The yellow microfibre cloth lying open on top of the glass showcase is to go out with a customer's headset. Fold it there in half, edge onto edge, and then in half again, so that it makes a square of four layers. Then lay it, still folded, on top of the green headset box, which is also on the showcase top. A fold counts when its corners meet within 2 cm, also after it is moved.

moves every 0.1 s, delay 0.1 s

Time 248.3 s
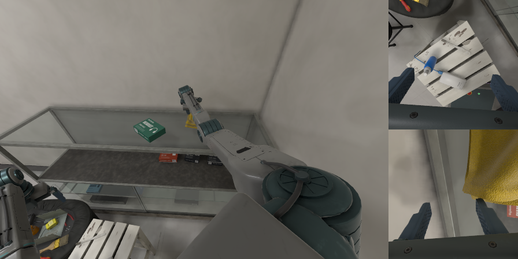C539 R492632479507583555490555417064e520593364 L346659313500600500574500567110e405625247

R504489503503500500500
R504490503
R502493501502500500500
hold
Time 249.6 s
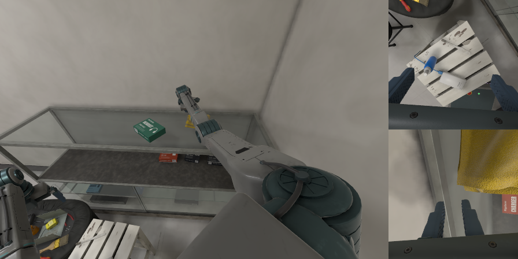C539 R487635475506587549489549414024e518594363 L346659313500600500574500567110e406625247

R504521483492500501500
R510513489
R513504494498500500500
R513501496
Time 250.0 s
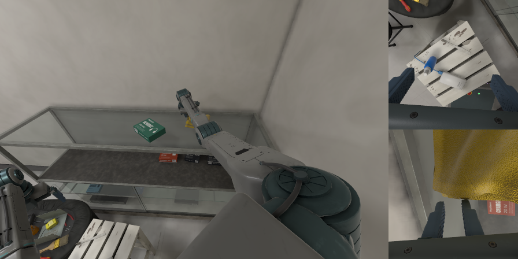C539 R488641471505590543489543410024e519596362 L346659313500600500574500567110e405625247

hold
R505497497
hold
hold
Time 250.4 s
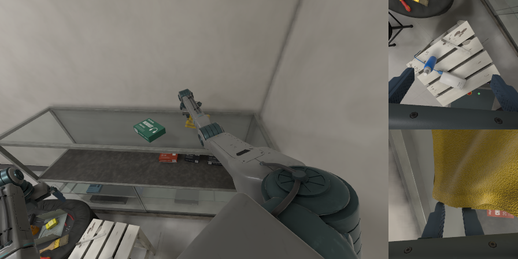C539 R491641470505591542489542410024e521598362 L346659313500600500574500567110e405625247

R500498498
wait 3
R501498497500500500490
R502499497
R504500497
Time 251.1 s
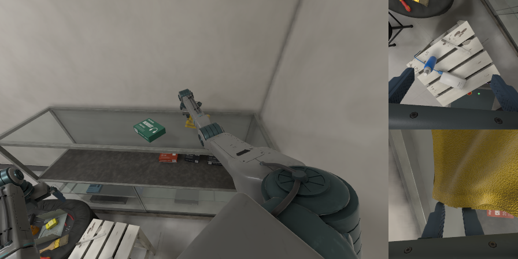C539 R491641470505591542489542410024e521597362 L346659313500600500574500567110e405625247

R504500497
R503500498
R502499498
hold
